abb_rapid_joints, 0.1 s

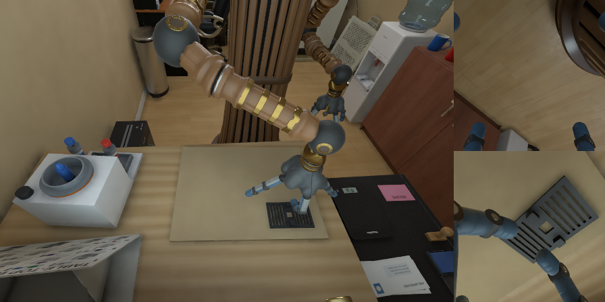R joints 18 75 -105 82 77 -74 67, 691 9 865, -1 -1 -100, 100 0 -1, 37, tips 0 -31 164, 140 0 162, 0 25 163, -146 0 158. L joints 1 -46 8 138 0 -91 95, 201 324 751, 0 10 -99, 20 -97 -10, 195, tips 0 110 179, 110 0 179, 0 -110 179, -110 0 179. Torso joints 421. Base. Camera 1029 -240 1492, -65 5 -76, 3 100 4
T_ROB_R: MoveAbsJ [18.1,75.3,-104.8,81.5,77.2,-74.2,67.3], vmax, fine, tool0;
T_ROB_R: g_MoveTo 36.9;
T_ROB_R: Set_thumb [0.0,-31.2,163.5];
T_ROB_R: Set_index [140.4,-0.1,162.4];
T_ROB_R: Set_middle [-0.1,25.3,163.1];
T_ROB_R: Set_ring [-145.6,0.2,158.0];
T_ROB_L: MoveAbsJ [0.7,-45.9,8.4,137.7,0.0,-91.5,95.3], vmax, fine, tool0;
T_ROB_L: g_MoveTo 195.4;
T_ROB_L: Set_thumb [0.0,109.8,178.8];
T_ROB_L: Set_index [109.8,0.0,178.8];
T_ROB_L: Set_middle [0.0,-109.8,178.8];
T_ROB_L: Set_ring [-109.8,0.0,178.8];
Set_torso [421.4];
Set_base [0.0,0.0,0.0];

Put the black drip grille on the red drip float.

T_ROB_R: MoveAbsJ [17.7,74.9,-104.8,81.1,76.6,-73.5,67.3], vmax, fine, tool0;
T_ROB_R: g_MoveTo 31.8;
T_ROB_R: Set_thumb [0.0,-26.2,163.5];
T_ROB_R: Set_index [145.6,-0.1,157.1];
T_ROB_R: Set_middle [-0.1,25.2,163.5];
T_ROB_R: Set_ring [-145.9,0.2,157.8];
T_ROB_L: MoveAbsJ [0.7,-45.9,8.4,137.8,0.0,-91.5,95.2], vmax, fine, tool0;
Set_base [0.1,0.2,0.0];
